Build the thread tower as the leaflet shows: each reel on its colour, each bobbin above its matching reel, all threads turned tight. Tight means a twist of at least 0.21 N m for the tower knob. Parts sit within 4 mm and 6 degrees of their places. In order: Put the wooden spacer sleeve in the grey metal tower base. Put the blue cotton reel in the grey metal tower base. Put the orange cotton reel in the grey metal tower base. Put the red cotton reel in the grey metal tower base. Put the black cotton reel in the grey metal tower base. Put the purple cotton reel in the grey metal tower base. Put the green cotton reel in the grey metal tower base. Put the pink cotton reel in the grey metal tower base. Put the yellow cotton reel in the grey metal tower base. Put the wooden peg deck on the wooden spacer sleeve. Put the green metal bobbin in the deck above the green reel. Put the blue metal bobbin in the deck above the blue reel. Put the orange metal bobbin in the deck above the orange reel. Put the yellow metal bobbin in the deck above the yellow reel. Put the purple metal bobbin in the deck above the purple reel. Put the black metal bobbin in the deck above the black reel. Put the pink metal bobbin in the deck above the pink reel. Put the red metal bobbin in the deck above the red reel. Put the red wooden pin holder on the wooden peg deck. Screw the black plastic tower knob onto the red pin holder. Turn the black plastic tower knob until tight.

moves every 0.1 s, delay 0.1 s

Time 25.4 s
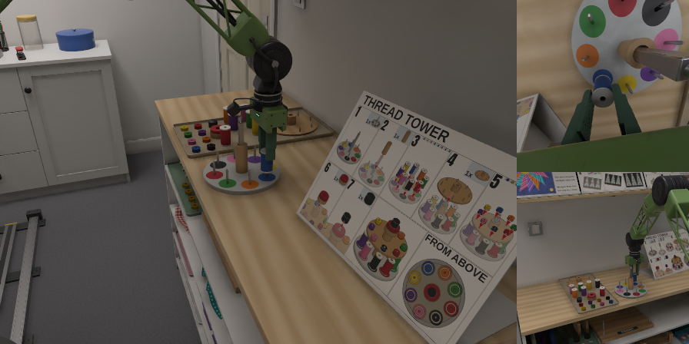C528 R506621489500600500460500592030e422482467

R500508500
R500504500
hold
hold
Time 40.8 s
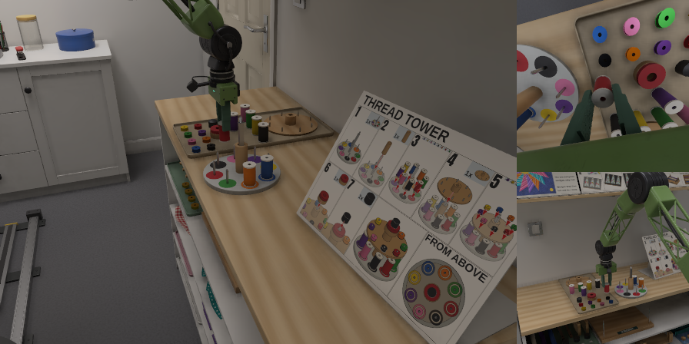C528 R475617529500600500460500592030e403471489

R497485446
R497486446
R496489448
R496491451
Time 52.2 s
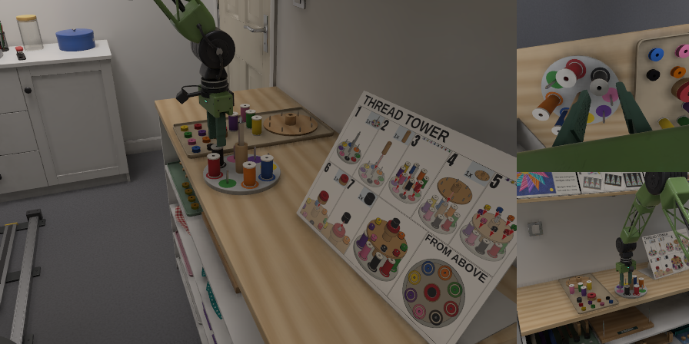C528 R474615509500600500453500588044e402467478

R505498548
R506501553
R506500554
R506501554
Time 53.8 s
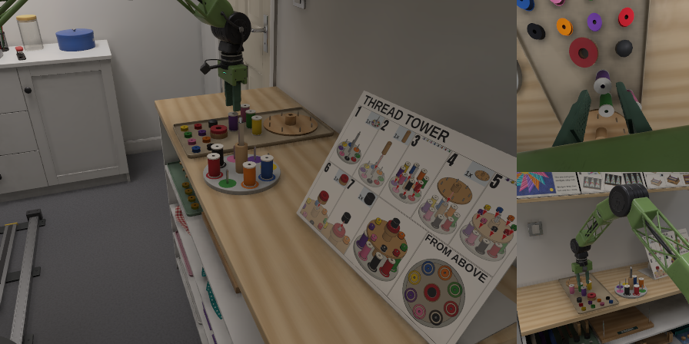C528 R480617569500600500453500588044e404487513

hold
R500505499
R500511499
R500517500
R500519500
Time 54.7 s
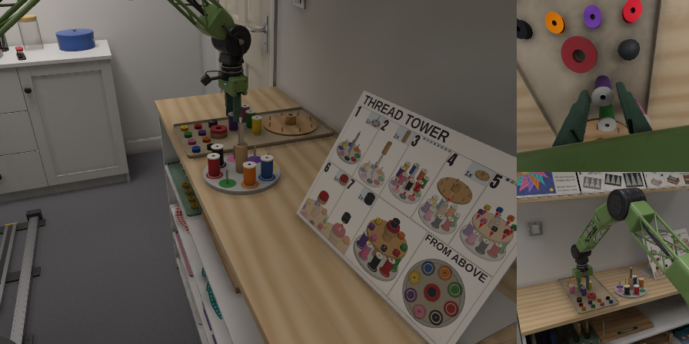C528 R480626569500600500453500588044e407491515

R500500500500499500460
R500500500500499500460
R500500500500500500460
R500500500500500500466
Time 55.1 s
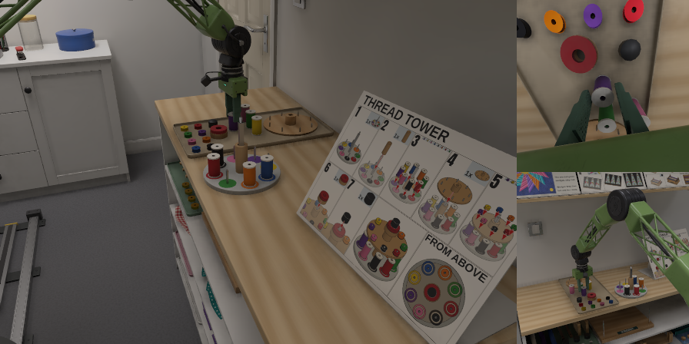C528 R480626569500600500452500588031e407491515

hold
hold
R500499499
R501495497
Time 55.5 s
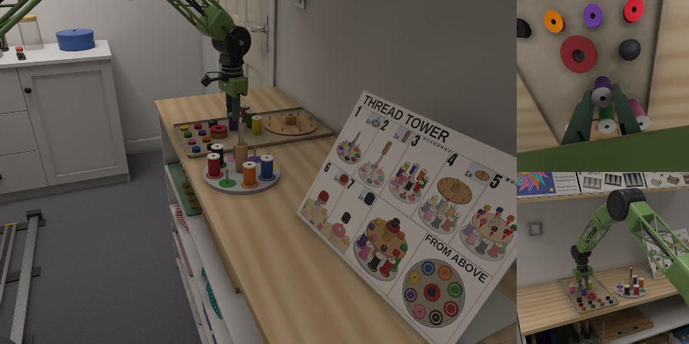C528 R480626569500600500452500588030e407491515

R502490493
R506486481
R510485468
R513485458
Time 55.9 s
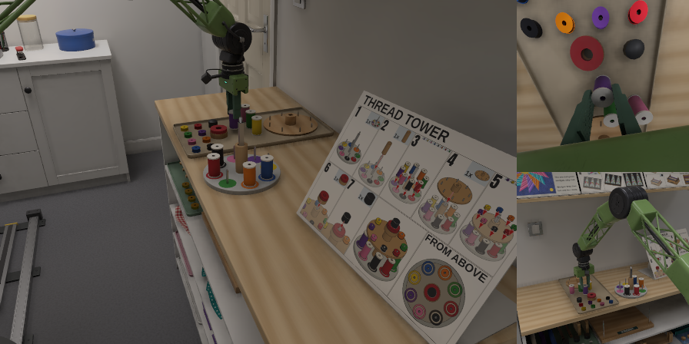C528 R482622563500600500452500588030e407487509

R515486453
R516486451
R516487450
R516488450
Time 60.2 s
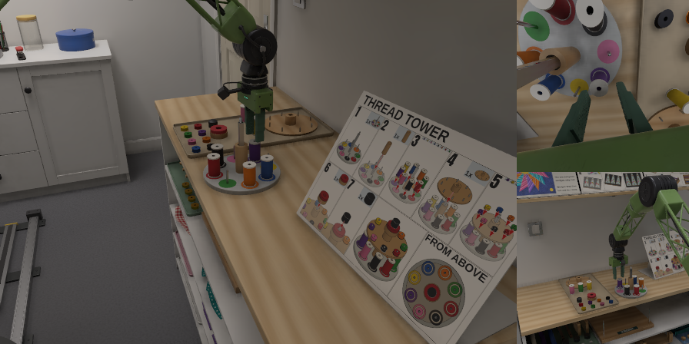C528 R498615517500600500453500588044e414480482

R497497544500503500500
R496500550500503500500
R496500551500503500500
R497501552500503500500
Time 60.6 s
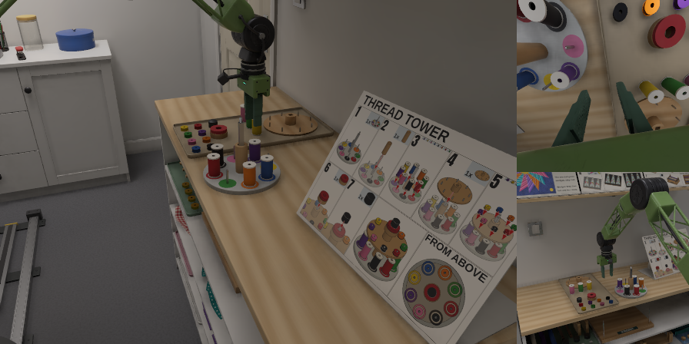C528 R496614538500600500457500590044e413484494

R497502553500503500500
R496500553500503500500
R496501551500503500500
R497501548500503500500
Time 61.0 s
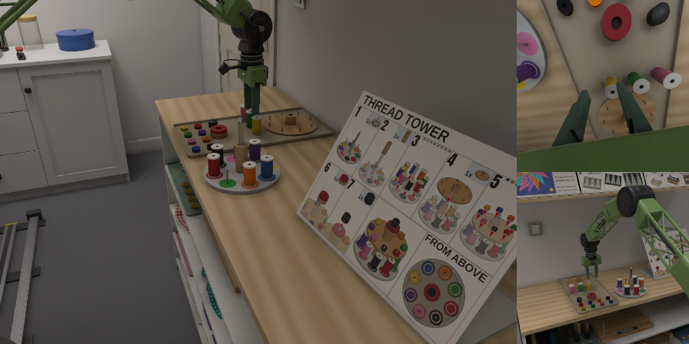C528 R495614561500600499462501592044e412491508

R497502540501503499500
R498506527
R499506514
R500506505
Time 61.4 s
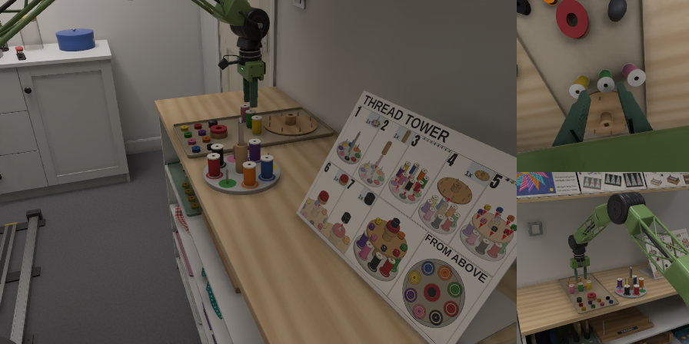C528 R494616573500600500464500593044e411496515

R500504501
hold
hold
R500500500
hold
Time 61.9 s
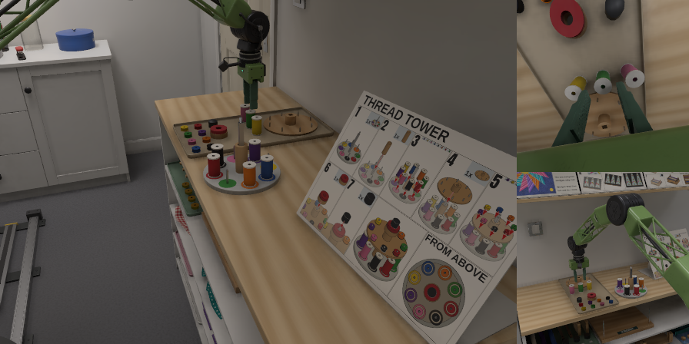C528 R494617574500600500464500593044e411497515

R500503500
R500508500
R500514501
R500518500
R500517500
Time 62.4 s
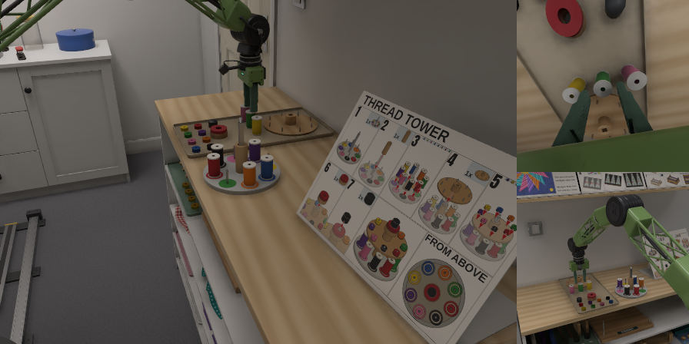C528 R494622574500600500464500593044e413499517

R500513500500501500500
R500507500
hold
R500500500
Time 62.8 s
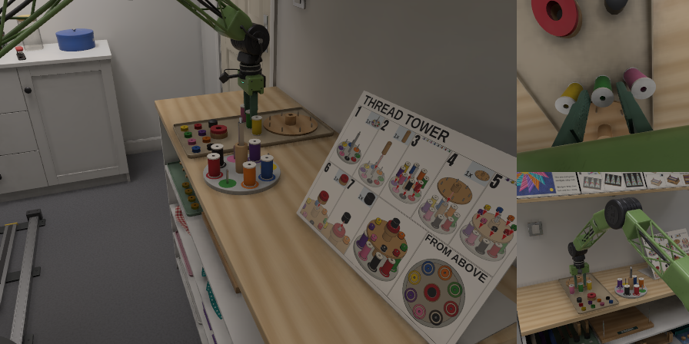C528 R494626574500600500465500594044e414501517

R500500500500500500460
R500500500500500500460
R500500500500500500460
R500500500500500500464
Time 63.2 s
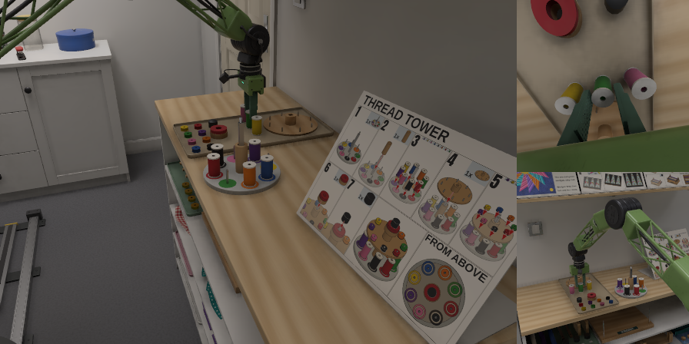C528 R494626574500600500465500594031e414501517

hold
hold
R500496500
R500488500
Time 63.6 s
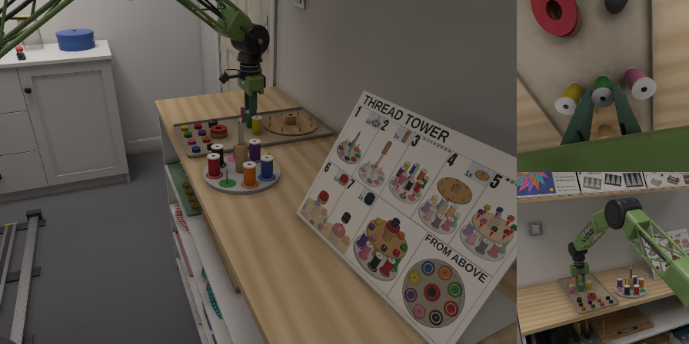C528 R494626574500600500465500594031e414501517

R499477497
R497467493
R495465486500501500500
R492470478
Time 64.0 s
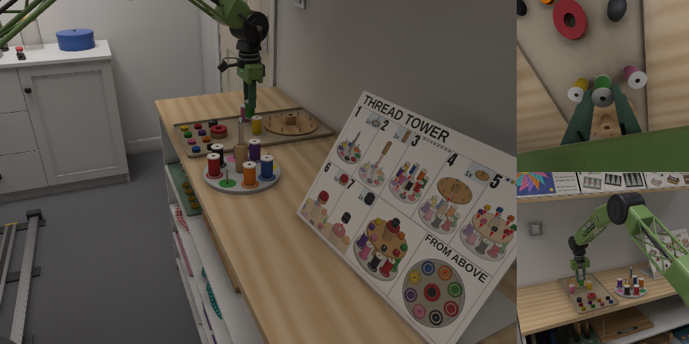C528 R492613570501600500465500594031e410493513

R490480469500502501500
R488489462500503501500
R486495455499503500500
R485498450499503500500
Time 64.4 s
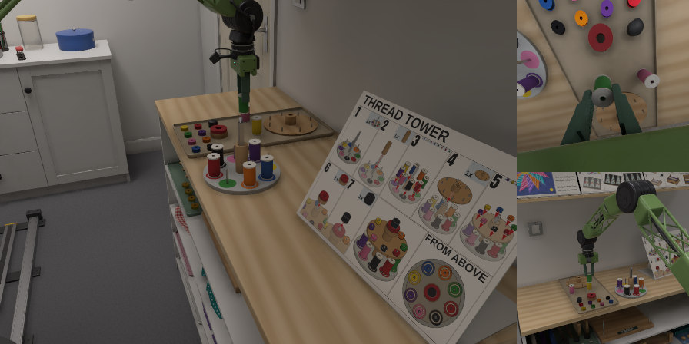C528 R487608554500600500469500595031e405481503

R484499447500504501500
R486500447500504501500
R487499446500504500500
R488499446499504500500
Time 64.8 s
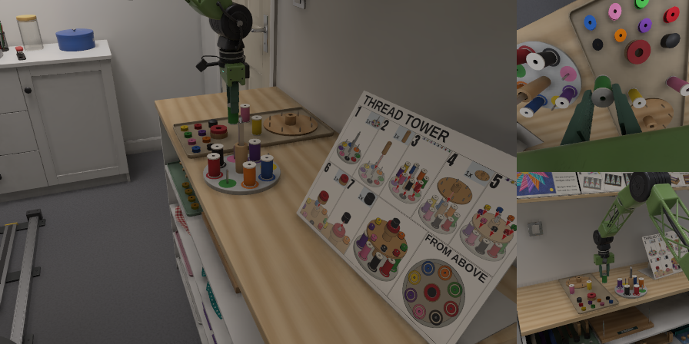C528 R481608531500600501474500597031e402471489

R489499445499503500500
R492499446499503500500
R494499445500504501500
R498500445500504501500
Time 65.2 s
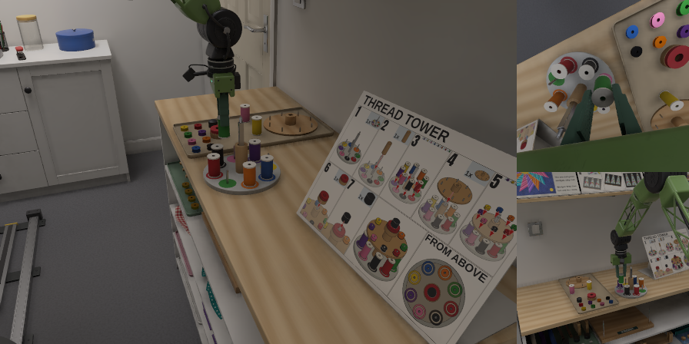C528 R477607507500600500480500598031e400464476

R503500445500504500500
R507501448499503500500
R510505457499503500500
R510509471
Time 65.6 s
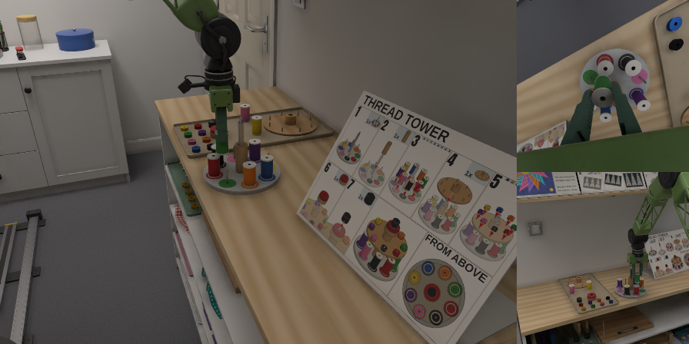C528 R480608485500600500485500599031e402462463

R507509484500501500500
R504507494
R501505499
R500503501
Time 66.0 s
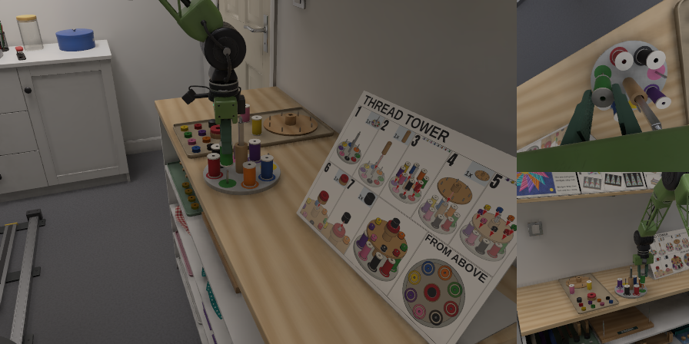C528 R482611481500600500486500599031e405464461

hold
R500500500
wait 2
R500504500
R500508500
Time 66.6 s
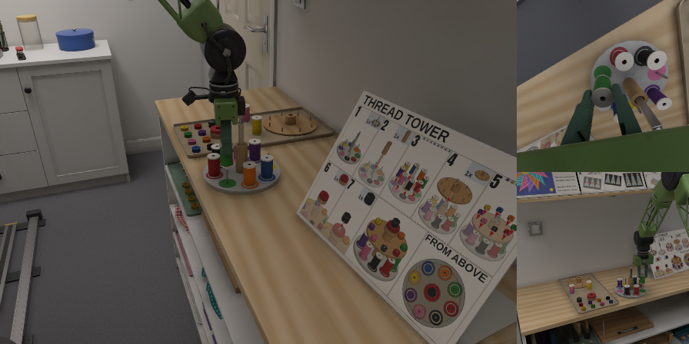C528 R482612481500600500486500599031e405464461

R500509500
R500507500
R500510500
R500515500
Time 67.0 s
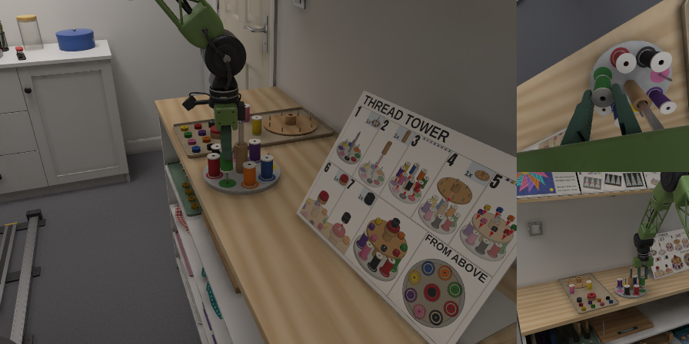C528 R482615481500600500486500599031e408466462

R500518500
R500518500
R500514500
R499508500
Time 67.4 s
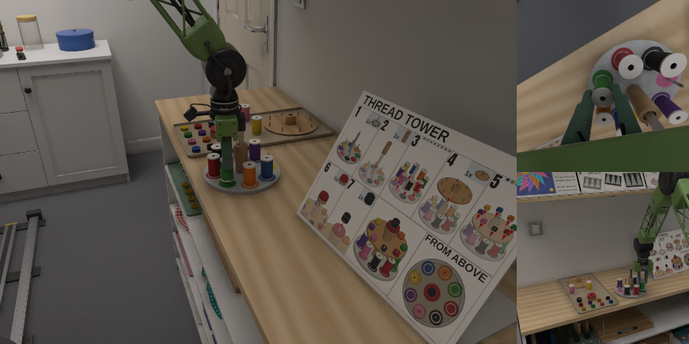C528 R482623481500600500486500599031e412470463

R500503500
hold
hold
hold
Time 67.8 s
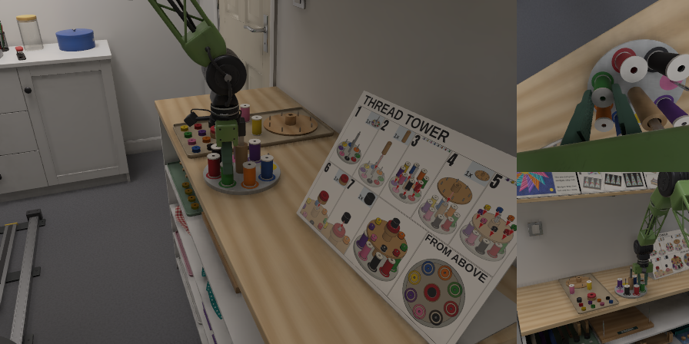C528 R482624481500600500486500599031e412471463

R500501500500500500513
hold
hold
hold
R500496500
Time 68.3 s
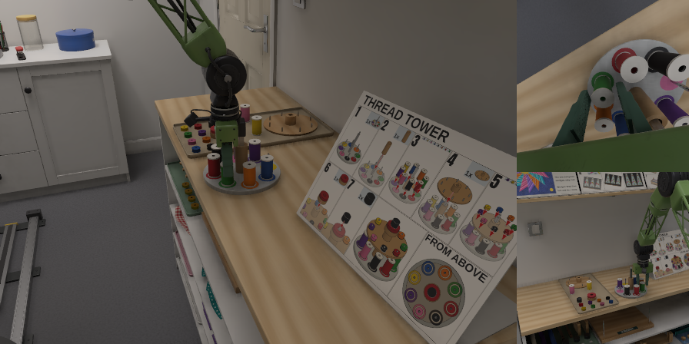C528 R482625481500600500486500599044e412471463

R500489500
R499481502
R498474506
R497474517
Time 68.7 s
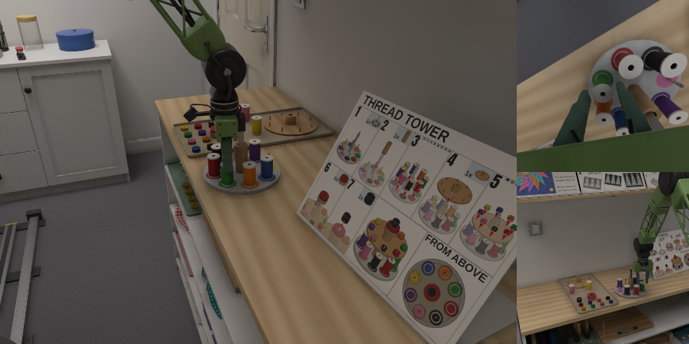C528 R482619482500600500486500599044e408467463

R496480530
R496489541
R497496548500499500500
R499501552
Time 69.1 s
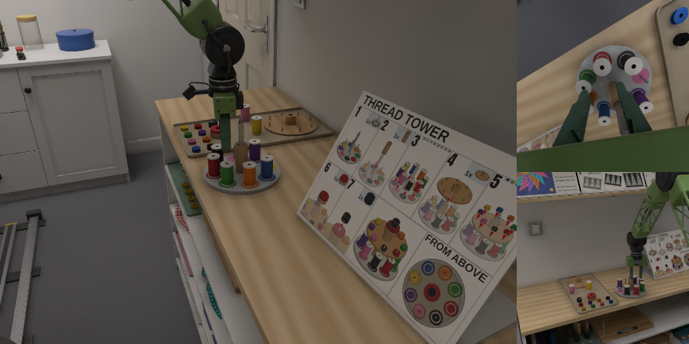C528 R480611496500600500485500599044e404466472

R502503554
R502502553500499500500
R503502552
R504502552
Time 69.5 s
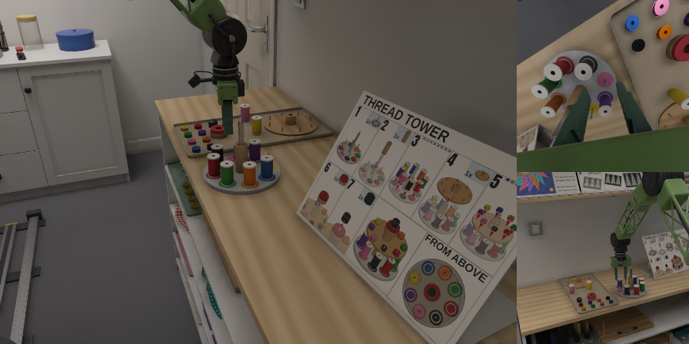C528 R481612519500600500484500599044e404471485

R505502553
R505503553
R506502552500499500500
R506502552
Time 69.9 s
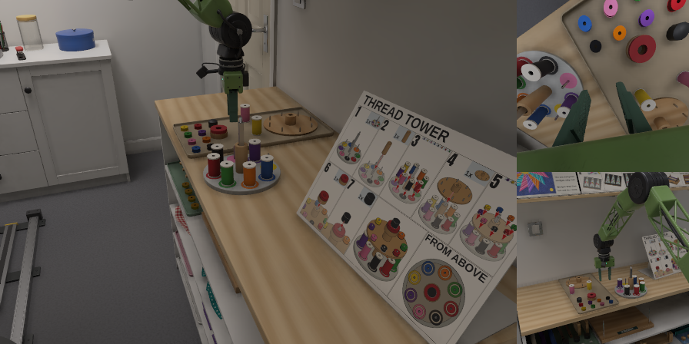C528 R482613542500600499484501599044e405478499

R507503553
R507502552501499499500
R507502552
R507502551
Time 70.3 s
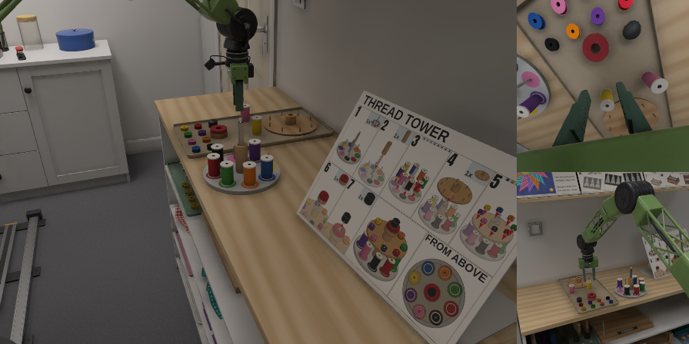C528 R486614565500600499482501598044e406488512

R507504549
R506505540500499500500
R504505528
R503506516
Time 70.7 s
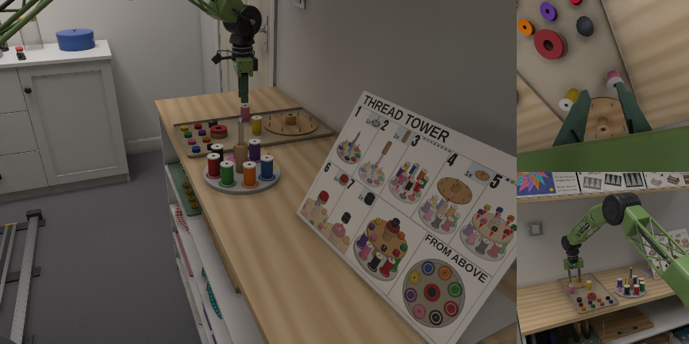C528 R488615584500600499481501598044e408499522

R502506506
hold
R500502500
hold
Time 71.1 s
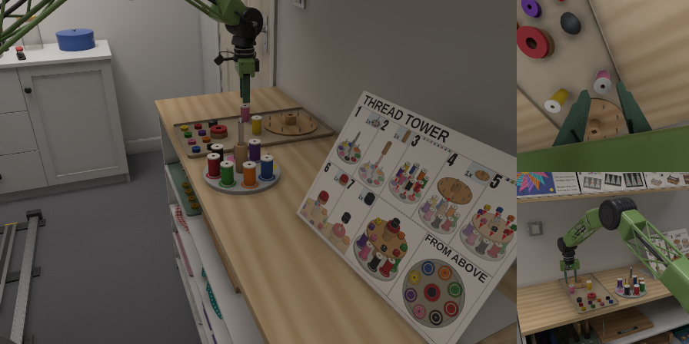C528 R489617587500600499481501598044e409500523

hold
hold
R500505500
R500511500
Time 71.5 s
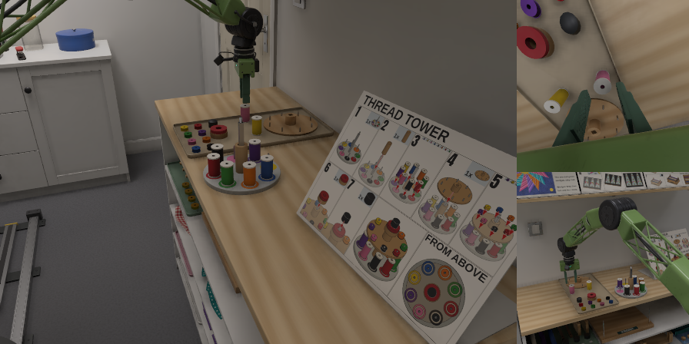C528 R489618587500600499481501598044e409501524

R500517500
R500519500
R500515500
R500509500
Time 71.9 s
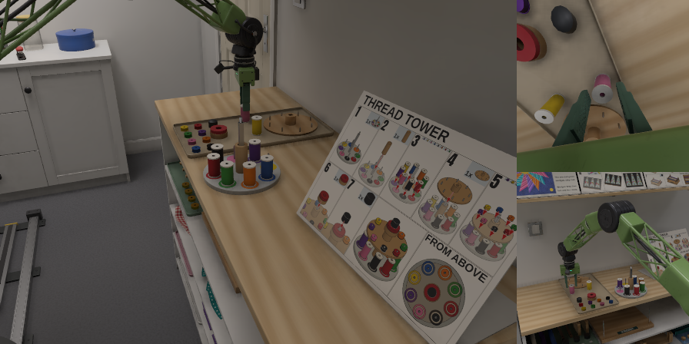C528 R489625587500600499481501598044e410504525

R500504500501500500500
hold
hold
R499499500500500500460
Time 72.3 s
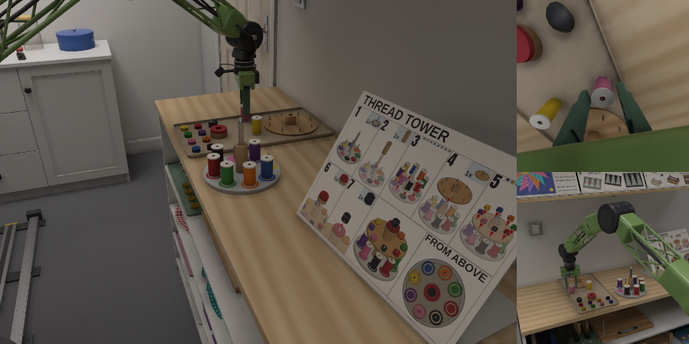C528 R489626587500600500481500598044e411504525

R500500500500500500460
R500500500500500500460
R500500500500500500463
hold
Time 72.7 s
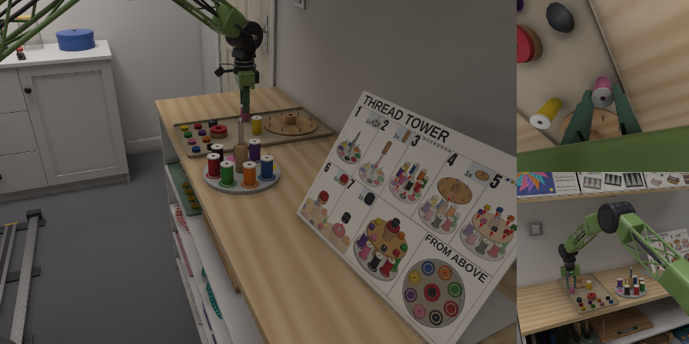C528 R489626587500600500481500598031e411504525

hold
R500499500
R500493500
R500485498
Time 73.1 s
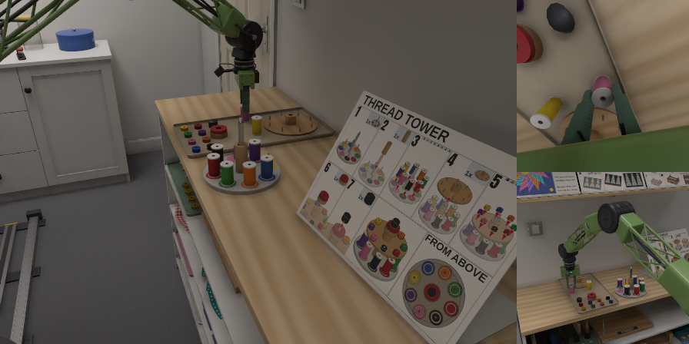C528 R489625587500600500481500598030e410504525

R499475492
R499469484
R499472472
R498480463
